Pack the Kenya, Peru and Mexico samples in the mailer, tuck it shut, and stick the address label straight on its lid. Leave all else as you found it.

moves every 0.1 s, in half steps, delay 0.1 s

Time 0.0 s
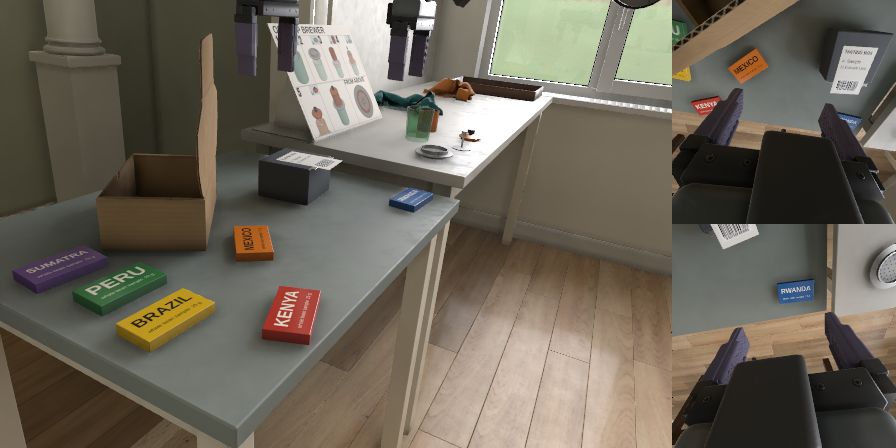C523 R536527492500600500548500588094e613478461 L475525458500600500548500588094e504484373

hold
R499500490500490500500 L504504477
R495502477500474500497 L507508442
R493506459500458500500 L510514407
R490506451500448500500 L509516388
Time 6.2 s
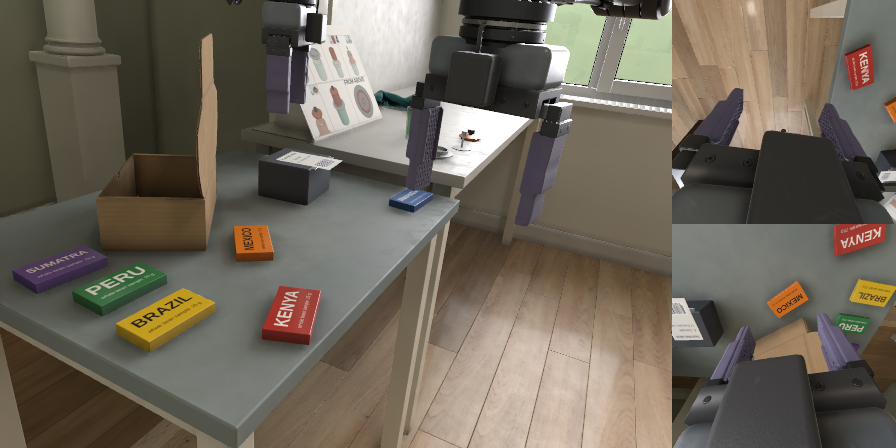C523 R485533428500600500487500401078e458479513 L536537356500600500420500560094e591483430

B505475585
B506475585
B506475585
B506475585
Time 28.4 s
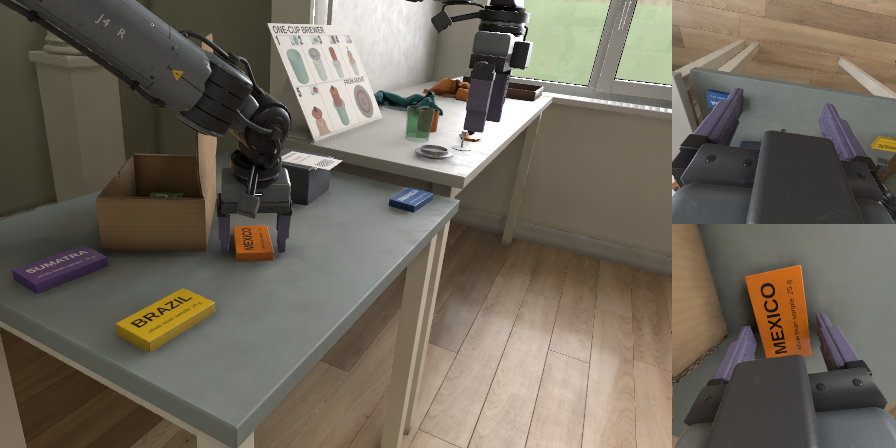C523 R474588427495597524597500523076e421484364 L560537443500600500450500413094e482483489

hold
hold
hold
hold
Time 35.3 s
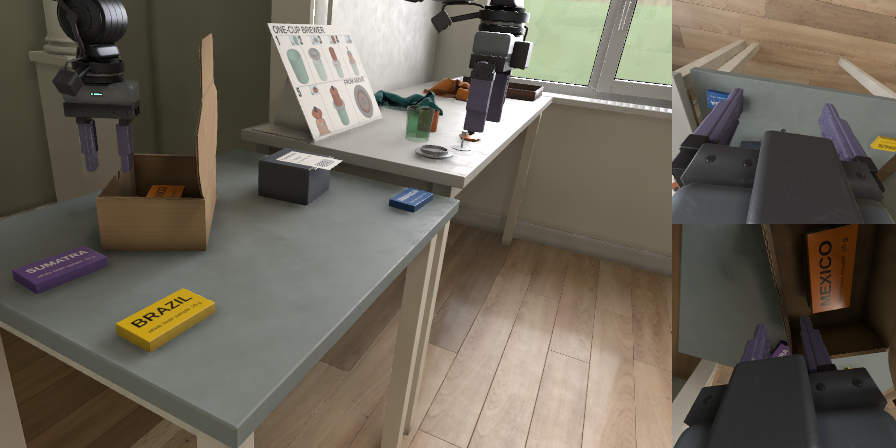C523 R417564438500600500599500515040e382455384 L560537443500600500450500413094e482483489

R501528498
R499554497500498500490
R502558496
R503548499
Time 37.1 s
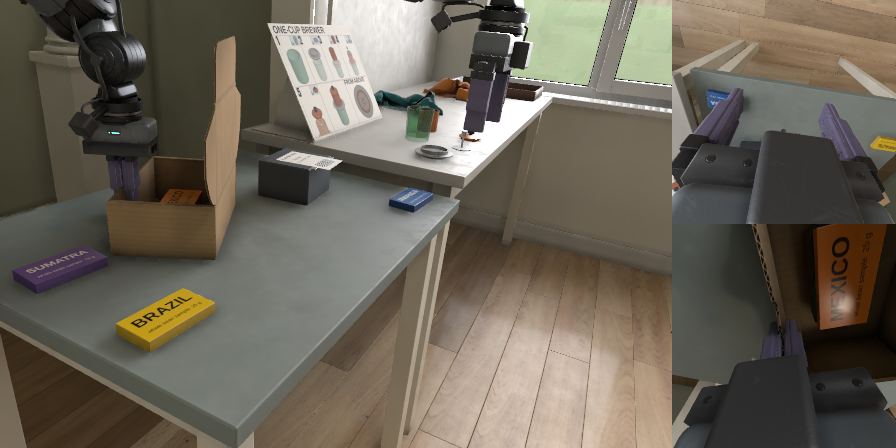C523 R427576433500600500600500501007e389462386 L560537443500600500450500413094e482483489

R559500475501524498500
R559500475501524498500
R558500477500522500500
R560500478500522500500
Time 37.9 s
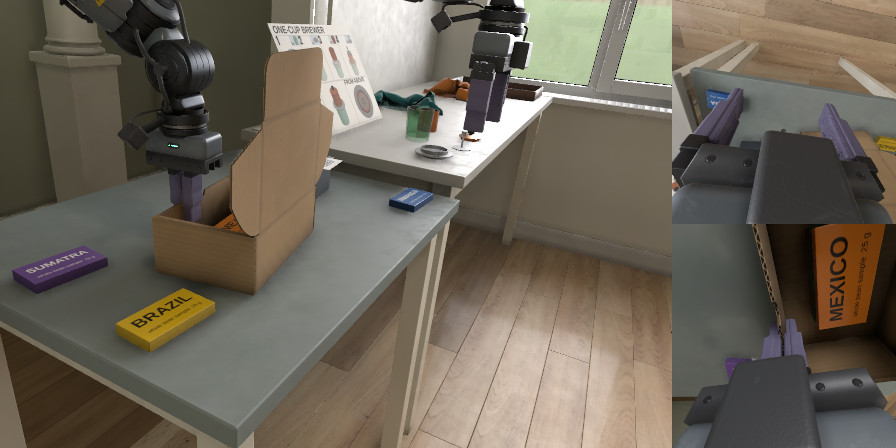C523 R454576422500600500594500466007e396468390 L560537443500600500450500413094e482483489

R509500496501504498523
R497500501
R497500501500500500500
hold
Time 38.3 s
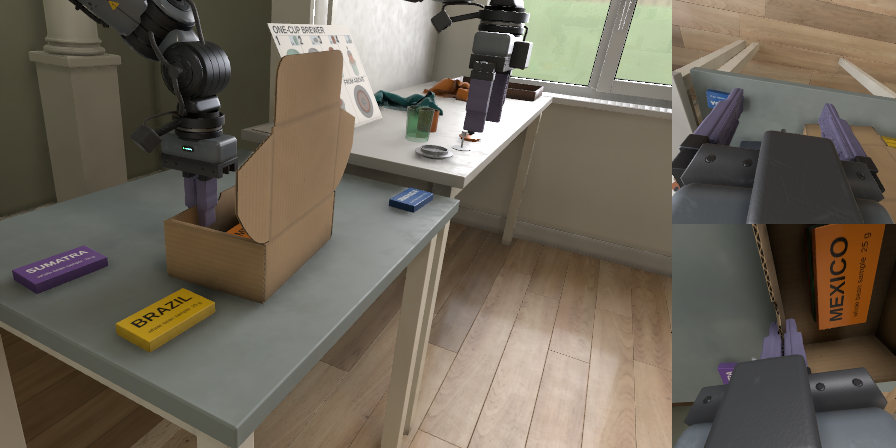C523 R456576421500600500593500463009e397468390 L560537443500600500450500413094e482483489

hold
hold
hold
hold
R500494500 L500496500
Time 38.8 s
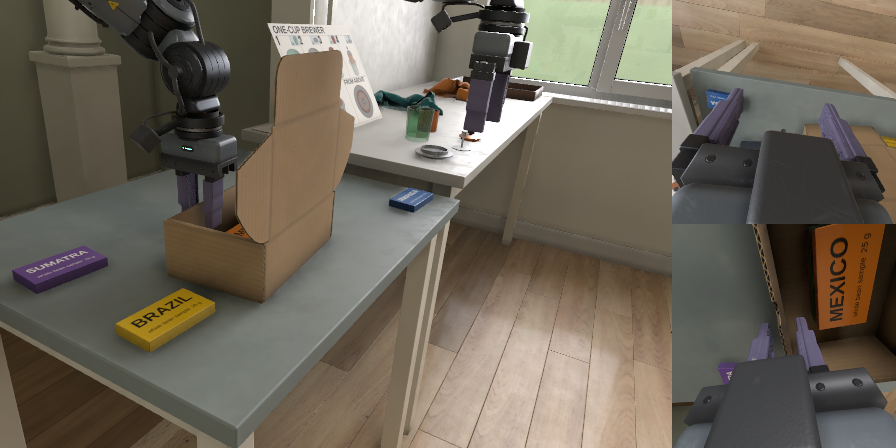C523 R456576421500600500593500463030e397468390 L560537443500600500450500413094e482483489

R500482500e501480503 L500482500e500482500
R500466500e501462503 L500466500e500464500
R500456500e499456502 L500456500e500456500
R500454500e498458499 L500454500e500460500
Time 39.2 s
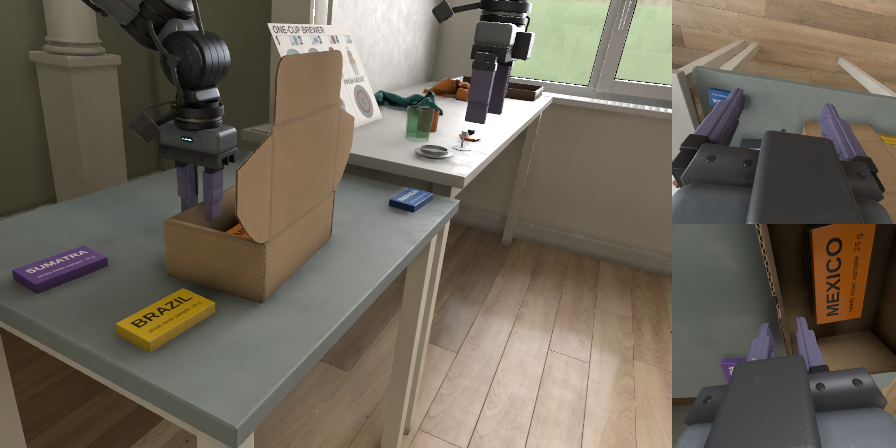C523 R456571421500600500593500463030e396461390 L560531443500600500450500413094e482477489

R500456500e498460499 L500456500e500460500
R500466500e502462501 L500466500e500460500
R500484500e504474502 L500482500e500472500
hold
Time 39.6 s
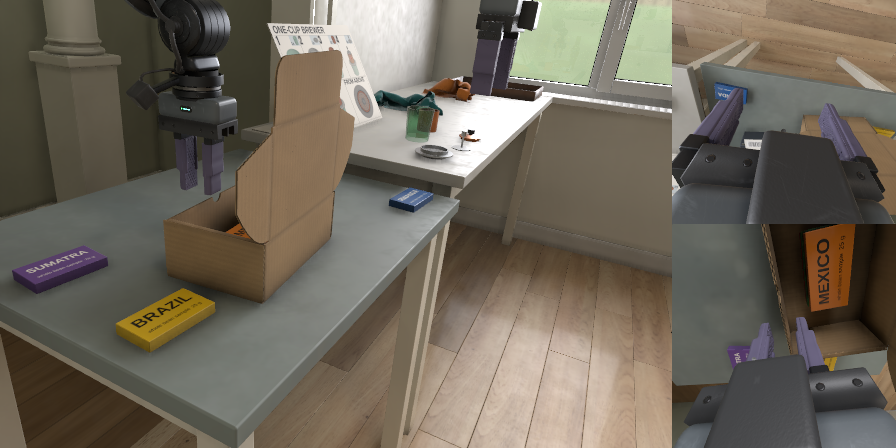C523 R456562421500600500593500463030e397453391 L560522443500600500450500413094e482469489

hold
hold
hold
R497476473501496489500 L477500501500516500494
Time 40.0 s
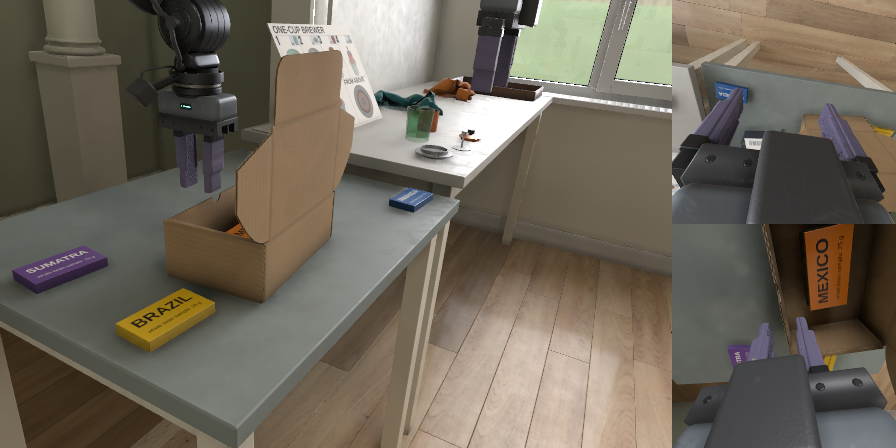C523 R456562421500600500593500463030e397453391 L560522443500600500450500413094e482469489

R492452443504492477503 L451500503500536500486
R483436420504488468500 L430504503499550502500
R487426411505486462505 L426504505501556503477
R496422407507486458500 L427506508501558503500
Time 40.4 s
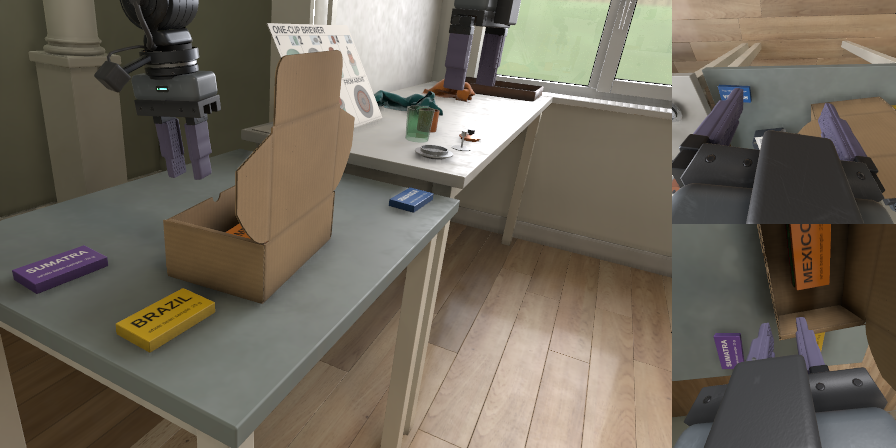C523 R454551408519598503594483469030e381442370 L549523444499600500427500431089e474464496

R505422404507486454508 L428508511499560502480
R523426412508484452500e498436333 L428512511499560502500
R542436423509484459500e531460339 L430514512499560502492
R554462436504498497500e537492404 L430518516496560500500
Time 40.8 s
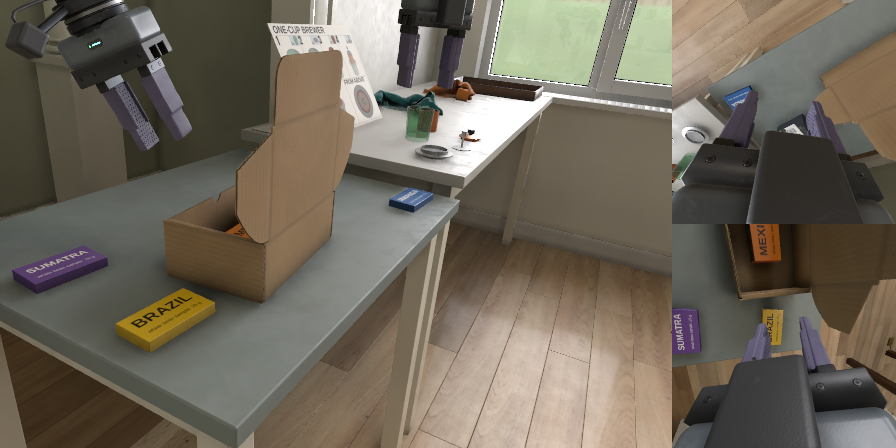C523 R457535388549587512586455478038e379428335 L532525446498600501404499472055e471456511

R551486457499514538500e531530476 L426522519494558499491
R557500479496518553500 L430524523494554499500
R565508486496518553503e541592559 L439526519493550501496e623464588
R564510487496516548500e541600600 L447526517495544502500e614470558
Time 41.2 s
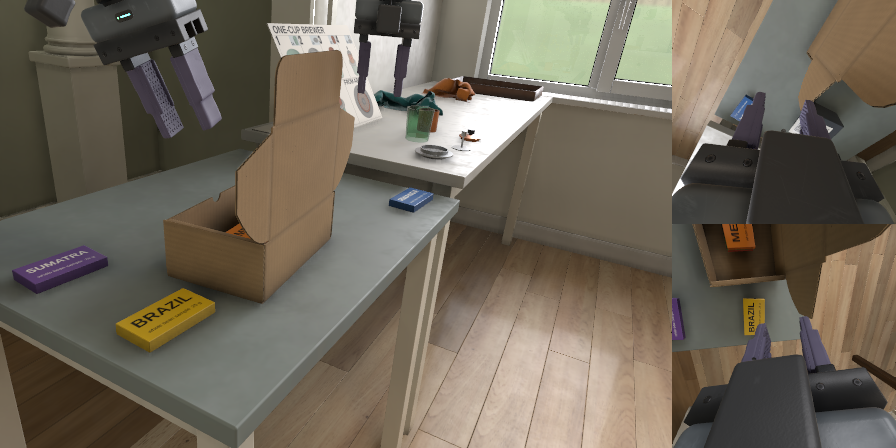C523 R469532380526596509593478470038e387441337 L516530450499600498401500516041e494447534

R555512491494512540500e543594633 L456522517496534500500e595478534
R536508497497508526500e534564608 L474514513497520501500e558488516
Re517526548 L490506506499508502500e520496504
Le500500500
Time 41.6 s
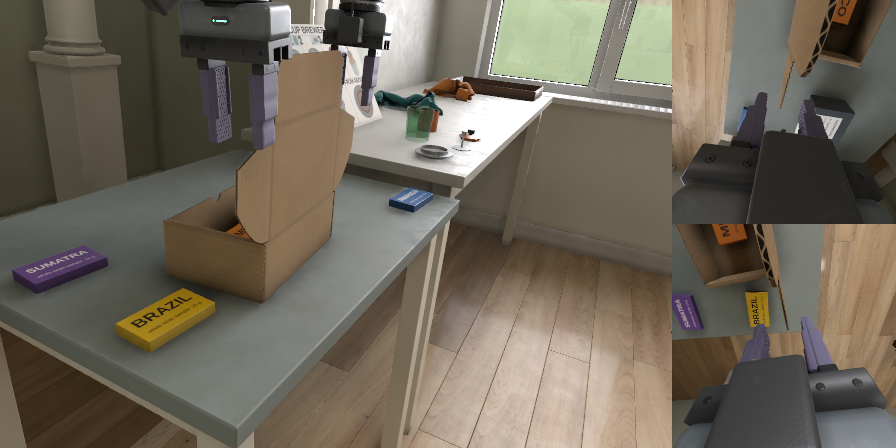C523 R479534379503600505593500463041e393454357 L509534453498600496407500537041e508444539

Le496500500
hold
hold
hold
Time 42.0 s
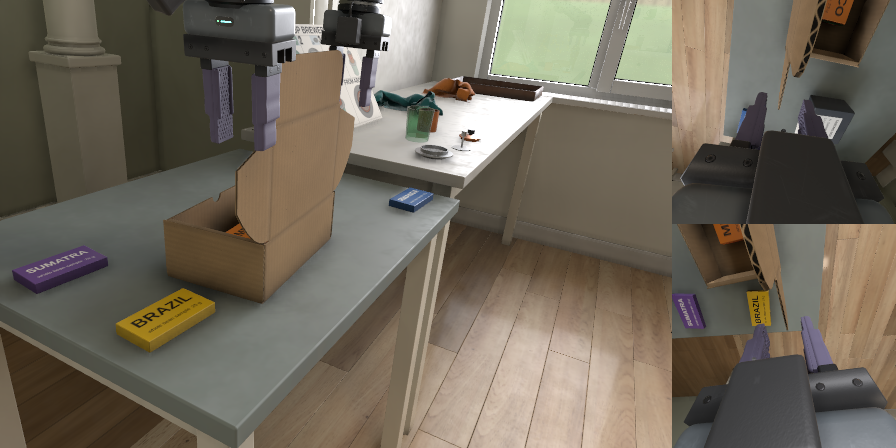C523 R479534379502600505593500463041e393454357 L509534453498600495407500537041e508444539

hold
R502534505500500500497e513510484 L502534501500500500497e505510491
R502568508e526518473 L502568501500502500489e506522481
R503574504e529518477 L502572496e504526477
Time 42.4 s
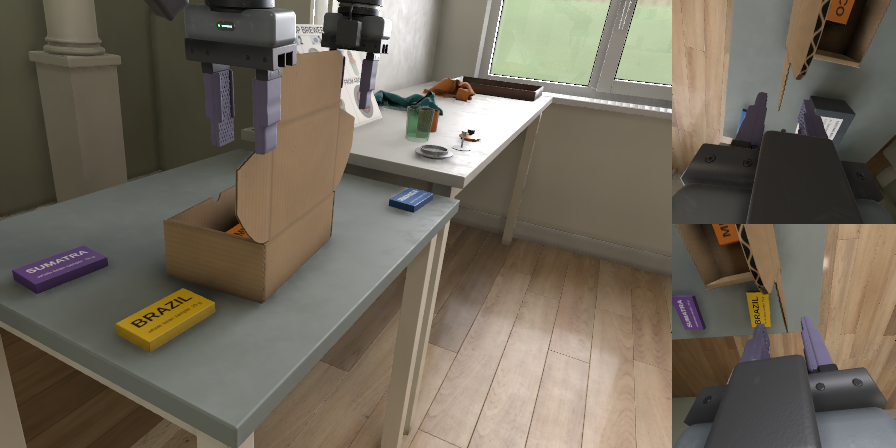C523 R479539380502600505593500463041e396456354 L509540453498600495407499537041e508447537

R501562503e524514490 L500560496e500522479
R500536504500500500492e514508496 L498536499e500512488
R501510503 Le499504497
R500500500 L500500500
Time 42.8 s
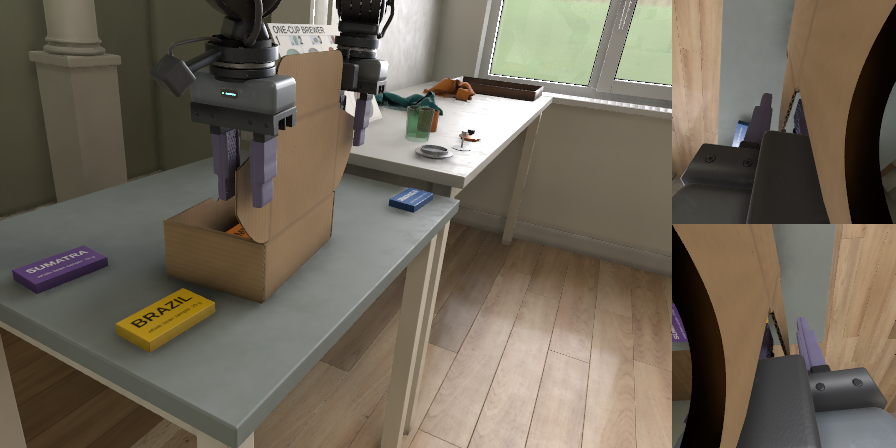C523 R480550380502600505593500463030e400458353 L509550452498600495407500538030e508450534

R501498498500500500470 L500500500500500500471
hold
R499500502
hold
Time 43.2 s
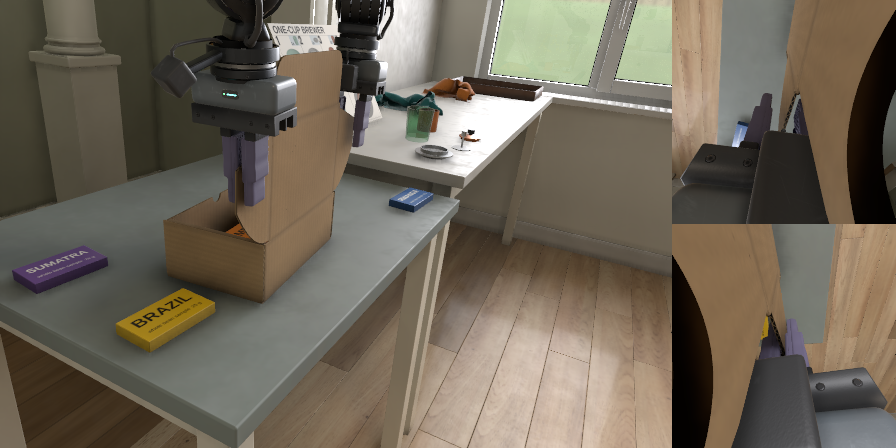C523 R480550380502600505593500463007e400458353 L509550452498600495407500538030e508450534

hold
R500500500
hold
hold
hold
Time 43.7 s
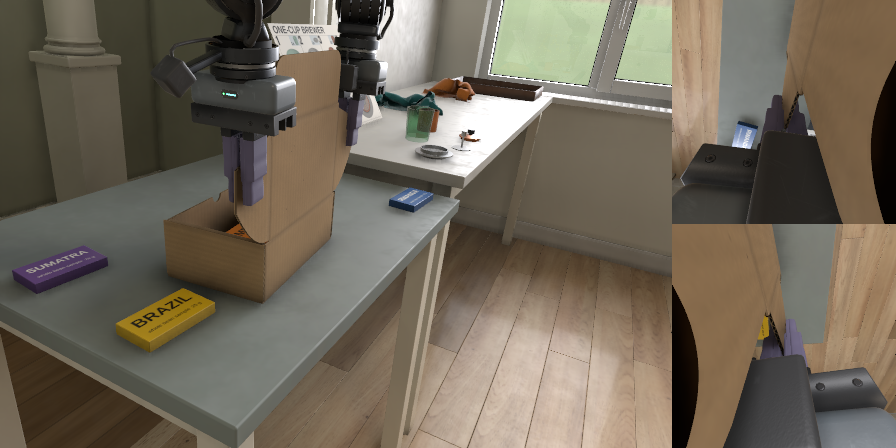C523 R480550380502600505593500463007e400458353 L509550452498600495407500538007e508450534

hold
R494500503500518500500 L492500502500482500500
R486500508500538500500 L484500505500462500500
R479500514500548500500 L477500505500452500500
R480500516500552500500 L476500503500446500500
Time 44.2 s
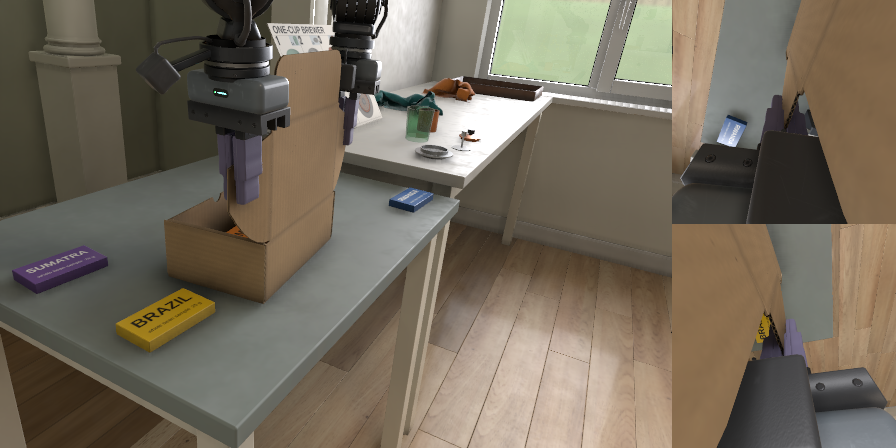C523 R477550381503600504581500442007e397457354 L506550453499600494401500515007e504449534

R481500517500556500500 L475500500500444500500
R485500519500556500500 L474500497500444500500
R486500522500556500500 L473500494500444500500
R487502523500556500500e490496538 L474500493500444500500
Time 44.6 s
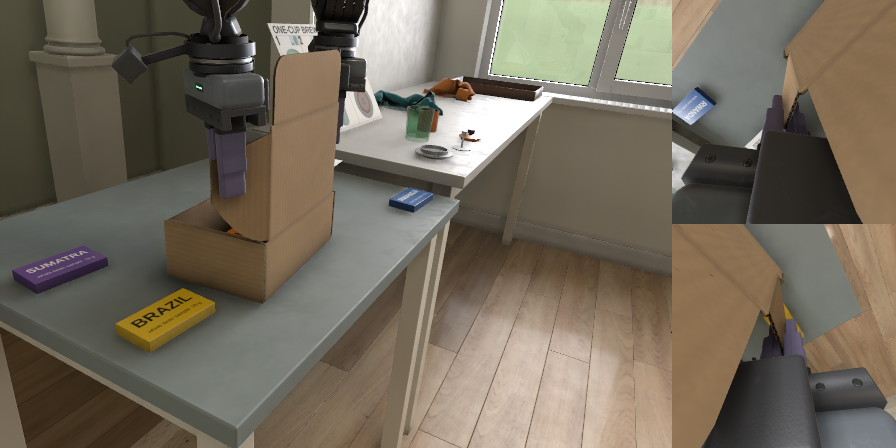C523 R473550386505600503550500413007e394455359 L500550453502600494404500472007e495449533

R489502524501556498500e493496546 L474500488501444498500
R491502525499556497500e493496546 L475502487499444497500
R493504526498556495500 L475504487496446495500
R494506528499554490500 L475506487495446493500
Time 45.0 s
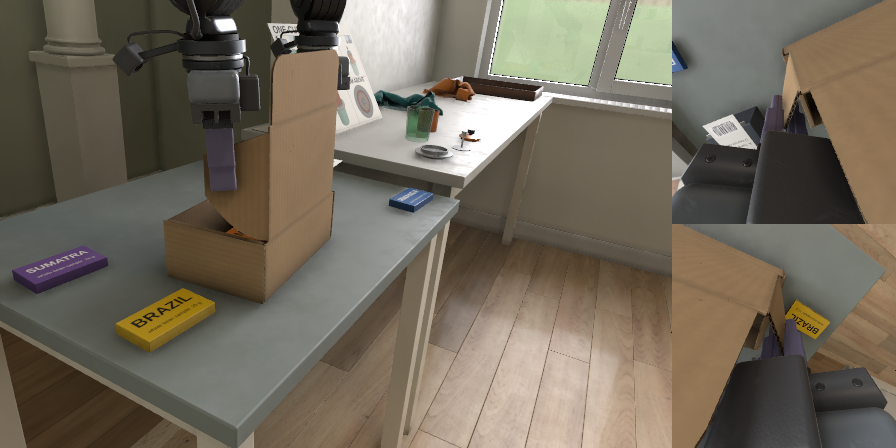C523 R471550391508600499509499400007e392454369 L495550450506600494424501435007e485450528

R494508528498554487500 L475508484491446491500
R494510528498552483500 L475510484491448488500
R492514527497548476500 L475514487486452481500
R489520524495540468500 L474520488482460474500
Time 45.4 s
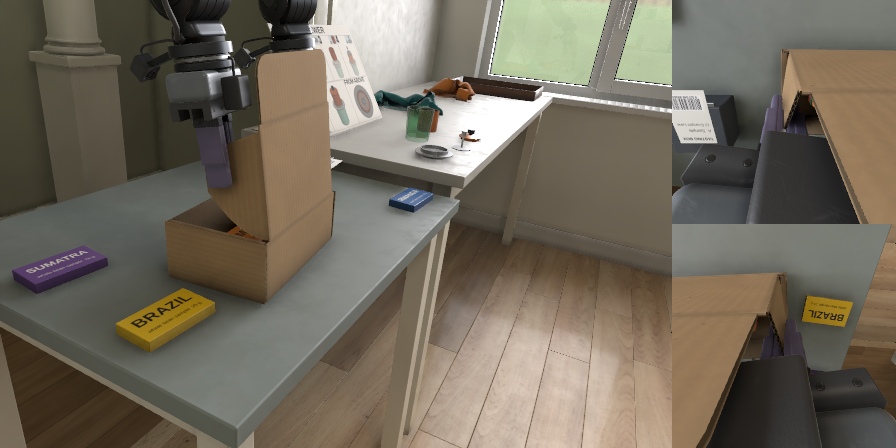C523 R470552397521597492469499405007e389450381 L490553447521597491456501410007e472450521

R483528518491524458500 L474528497479476463500
R481536514485510453500 L475536504477490455500
R481540510481502451500 L480540507479496452500
R484538507480500453500 L484538507480500453500
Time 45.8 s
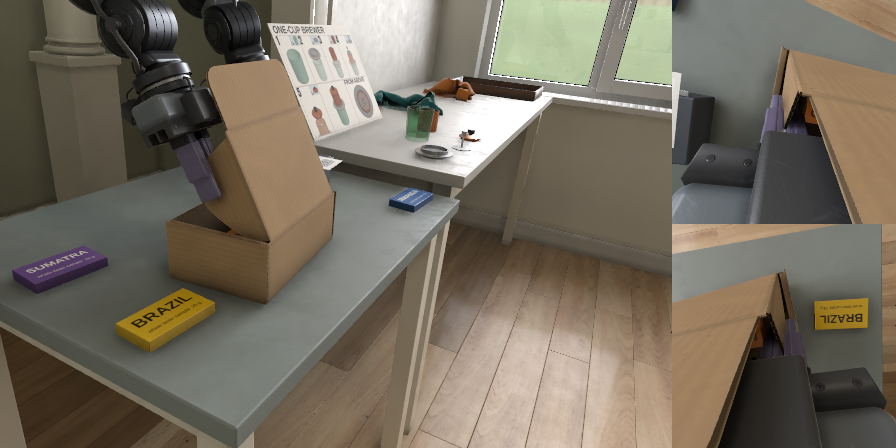C523 R466560400552583479459503409007e388448384 L485560448553582480467498406007e464451512

R487528502481494464500 L490530506489508462500
R492518498481488480500 L495520509499512472500
R497510496489492492500 L500510504501508487500
hold
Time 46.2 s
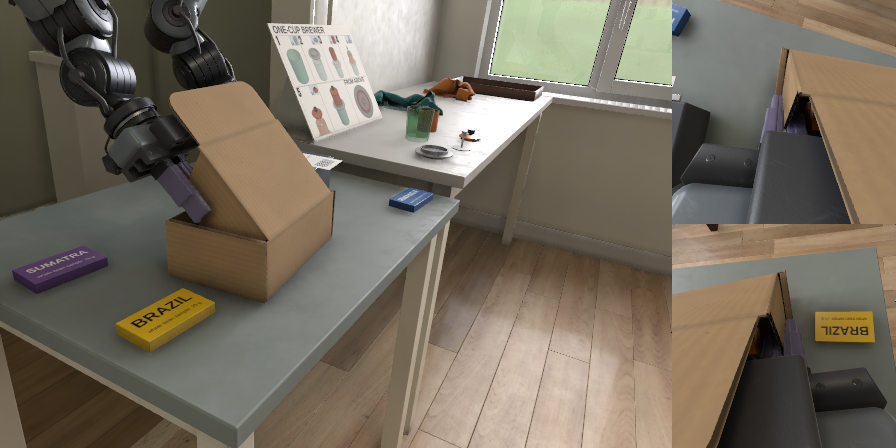C523 R464564400568568473464499407007e394452387 L484564449568568473461501408007e461455501

hold
R500500500500500500519
hold
hold
hold
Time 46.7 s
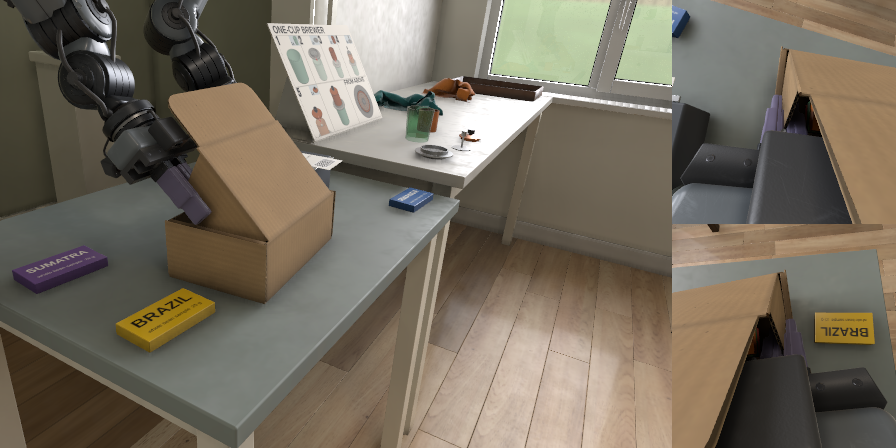C523 R464564400568568473464499407015e393452387 L484564449568568473461501408007e461455501

hold
hold
R496496503
R476476510
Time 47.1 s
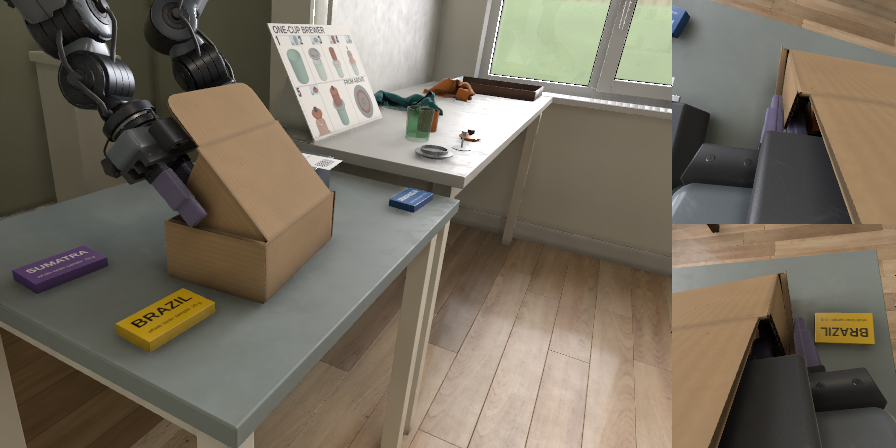C523 R464564400568568473464499407026e393452387 L484564449568568473461501408007e461455501

R452454517
R438446509
R438450493
R453468465504498497500
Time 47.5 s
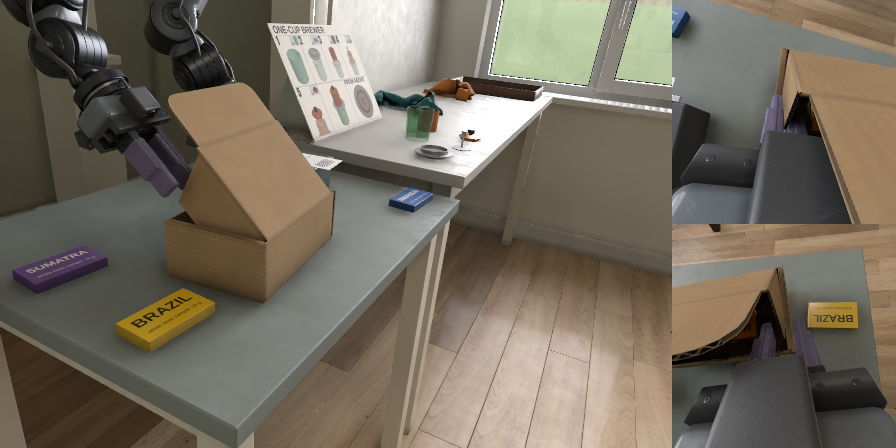C523 R451553401568568473464499407026e383442384 L484564449568568473461501408007e461455501

R471488445512496495500
R486498435531490490500
R495502438548482483500
R500502434554478481500 L499500497
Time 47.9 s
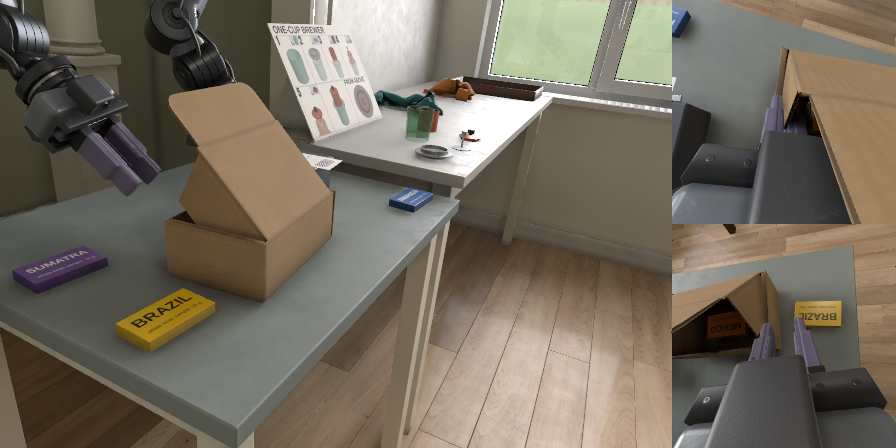C523 R447552389574567494472522406026e378437362 L484564449568568473461501408007e461455501

R502502435556478481503
R503500440558478482500
R506500444558478482500
R514498453558478482500
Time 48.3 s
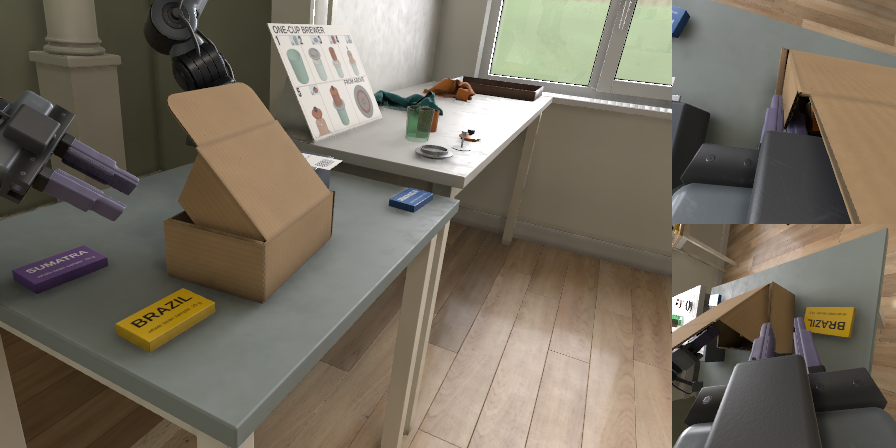C523 R448552375581550532493562422029e384438339 L484564449568568472461501408007e461455501

R522496464554476481506
R531496476537468482500
R537498486520456481509
R547500498504448480500
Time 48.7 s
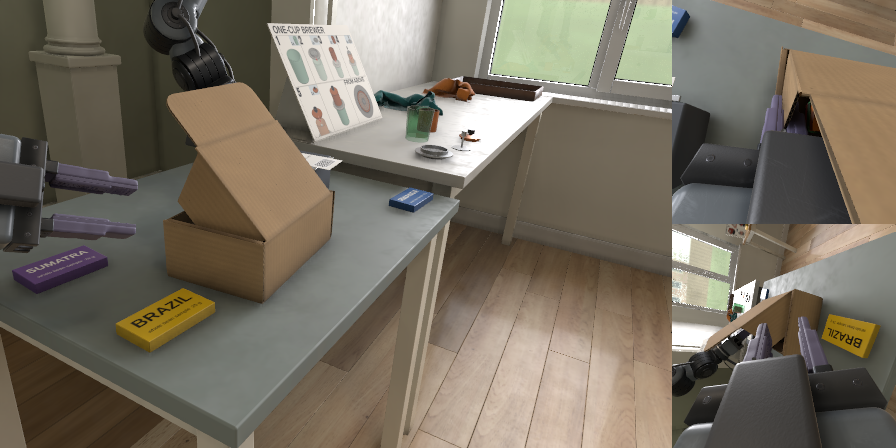C523 R454551370573526563519581445044e400448327 L483564449568568472461501408007e461455501

R555500508494444478509
R562502520488442475500
R566504529488440475509
R566504538487440477500
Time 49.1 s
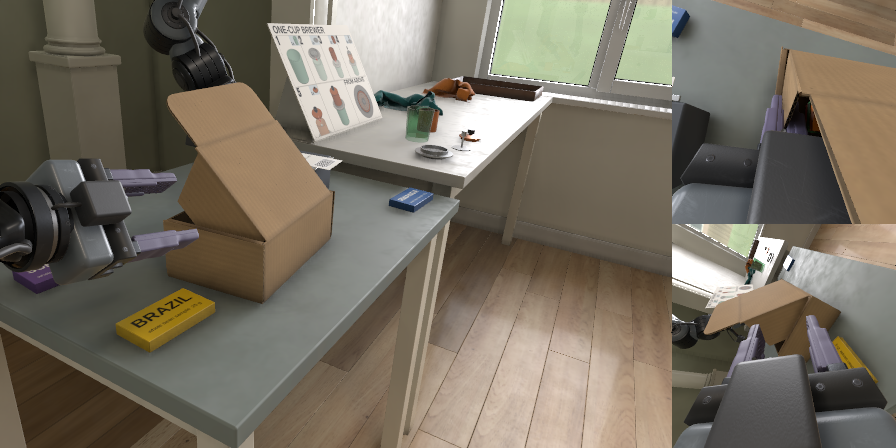C523 R467551374545520587554572456062e425453315 L483564449567568472461501408007e461455501

R564502542487440477509
R561502547486442481500
R561504552484448487509
R563504569480460503500e598498504
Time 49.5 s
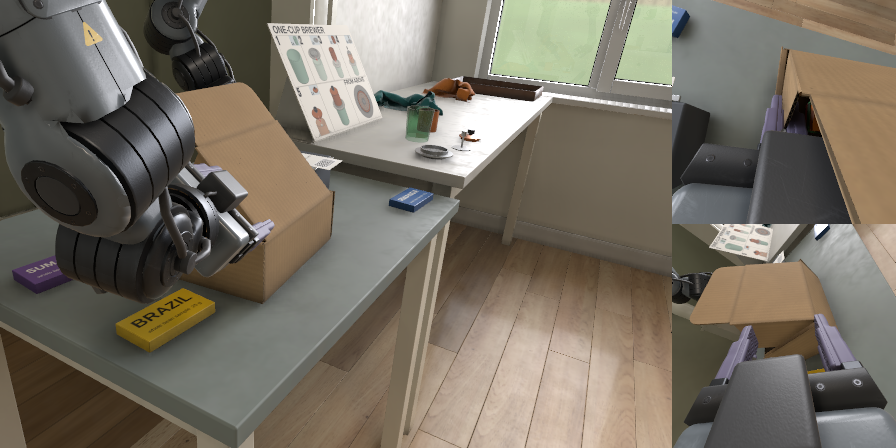C523 R481552384509526596577559477080e452454312 L483564449568568473461501408007e461455501

R566504587473474520508e578498511
R559502596469482527500e569504524
R545500600469482527506
R525510591474484522500
